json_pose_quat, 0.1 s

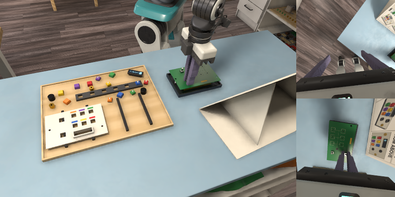R 267 -497 45, 0 0 -100, 69 -73 0, 11. L 441 0 234, 0 0 -100, 0 -100 0, 128. Base. Camera 342 -1037 552, -25 60 -76, 91 41 3
{"right": {"position": [0.267, -0.497, 0.045], "rotation": [0.000, 0.929, 0.371, 0.000], "gripper": 0.011}, "left": {"position": [0.441, 0.000, 0.234], "rotation": [0.000, 1.000, 0.000, 0.000], "gripper": 0.128}, "base": [0.000, 0.000, 0.000]}

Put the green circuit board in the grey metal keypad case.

{"right": {"position": [0.267, -0.496, 0.044], "gripper": 0.000}}
